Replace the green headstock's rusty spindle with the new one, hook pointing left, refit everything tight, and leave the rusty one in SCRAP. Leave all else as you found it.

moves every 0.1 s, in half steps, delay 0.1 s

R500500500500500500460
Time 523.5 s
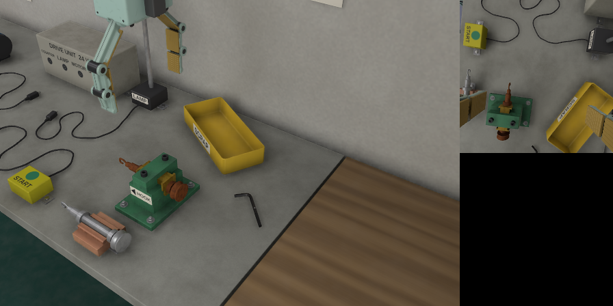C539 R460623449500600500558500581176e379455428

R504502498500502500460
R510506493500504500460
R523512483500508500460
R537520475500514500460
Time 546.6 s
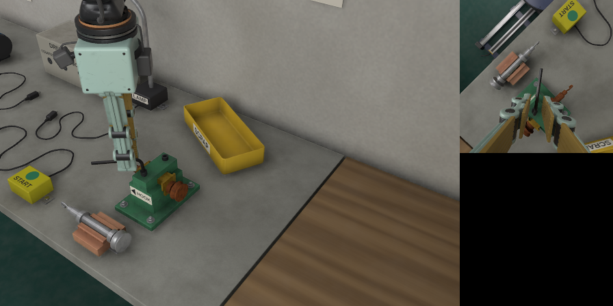C539 R455636413500600500496500600024e385457408

R500498500500500500476
hold
hold
hold
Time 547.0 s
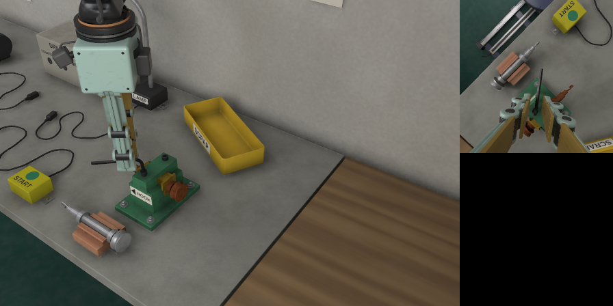C539 R455636413500600500497500600020e384457408

hold
hold
hold
hold
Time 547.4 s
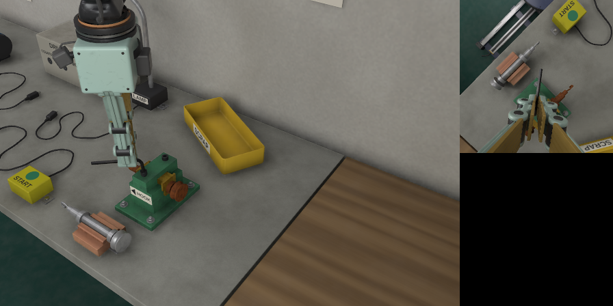C539 R455636413500600500497500600004e384457408

hold
hold
R500498500
R500494500
R500490500
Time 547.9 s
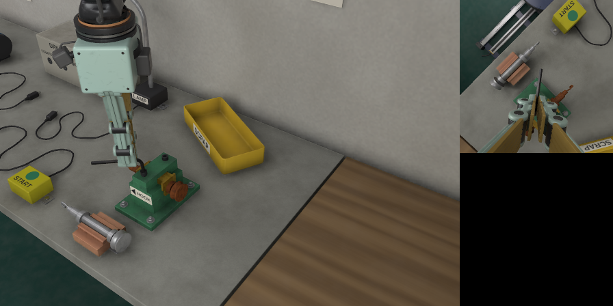C539 R455635413500600500497500600004e384457408

R502486501
R509490512
R517494523500502500500
R531498542
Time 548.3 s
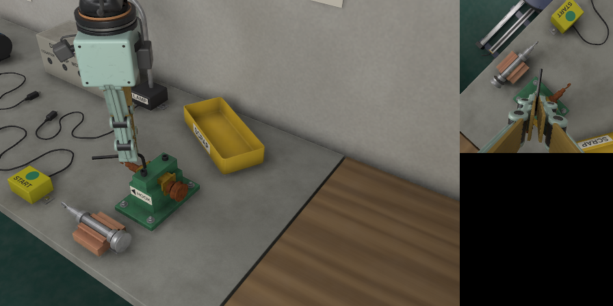C539 R456633415500600500497500600004e383456408

R538498552498504499500
R535502550
R524506534500502497500
R511506516
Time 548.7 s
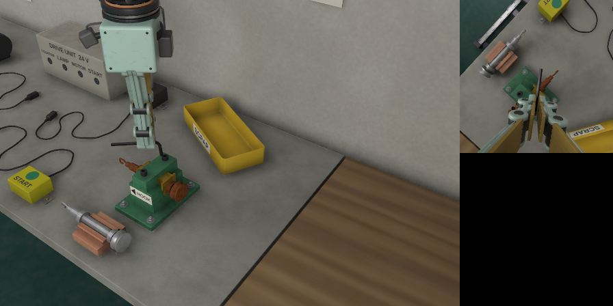C539 R463633424500600498499502600004e386459414

R504506505
hold
hold
hold
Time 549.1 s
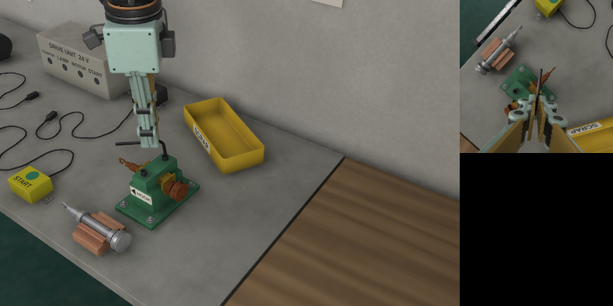C539 R464634426501600499499501600004e387460416

R501506498
R501510498
R500508500
R499502502
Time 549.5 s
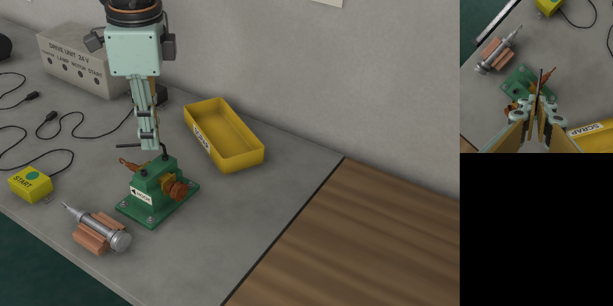C539 R464635425501600499499501600004e388461415

R499504502500508500500
R498504503500516500500
R496504505500520500500
R496502505500522503500
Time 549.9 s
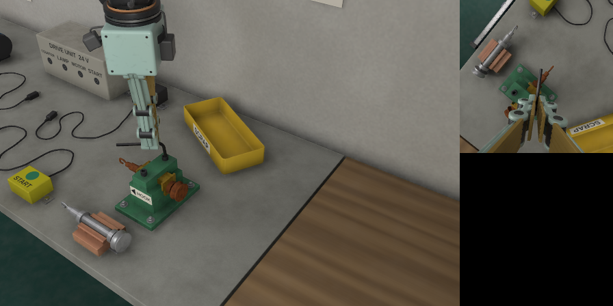C539 R464635426502600499507501600004e388461416

R499502504502522507500
R503500502503518510500
R504502498501502511500
R504502495503488510500
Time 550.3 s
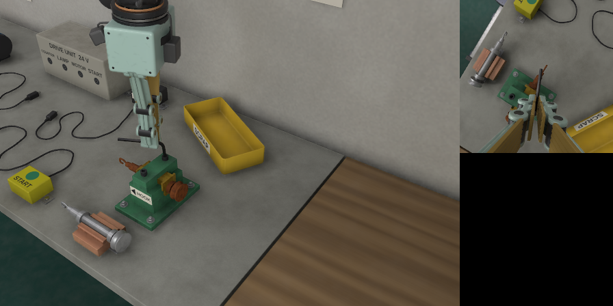C539 R465635427496600500520501598004e389463416

R502504497501488506500
R500504497
R500504500498498499500
hold
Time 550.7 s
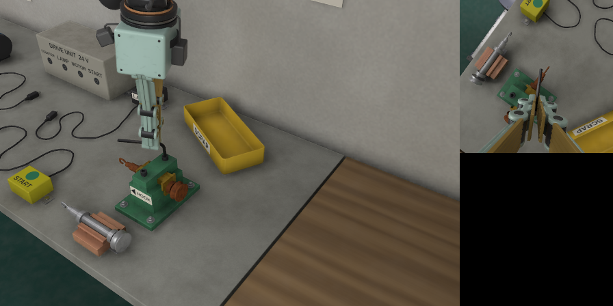C539 R465636427493600500514501599004e392465415

hold
R501500498
R501502498500498500500
R501502496498482499500
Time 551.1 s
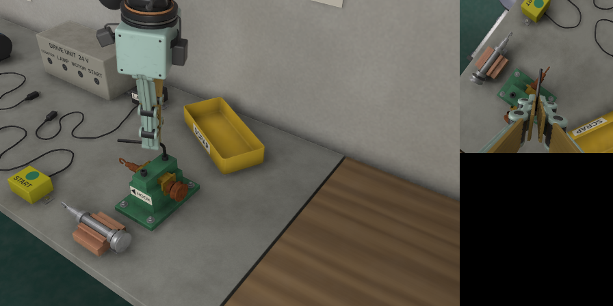C539 R465636426492600501513500599004e392465415

R500502493498464499500
R502500491498454499500
R502500491500456500510
R502500494500472500508
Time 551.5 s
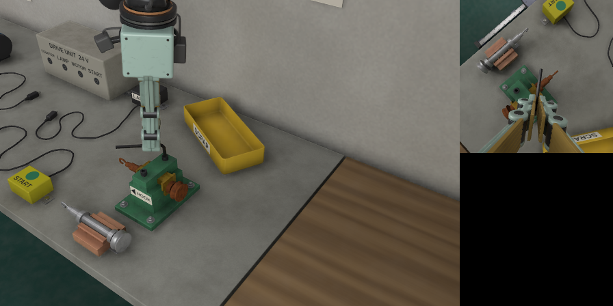C539 R465636425492600499487500599003e392465415

hold
hold
R500498500
R500494500
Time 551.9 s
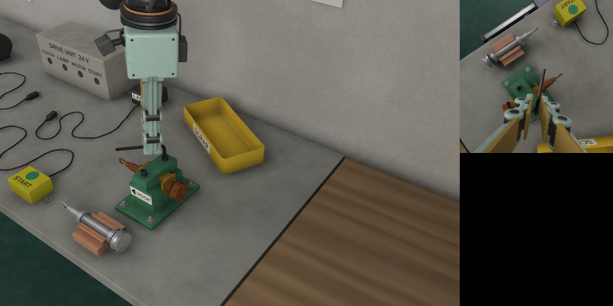C539 R465636424493600498479500598014e392465415

R500488500
R500482500
R499480502500500500486
R499486512
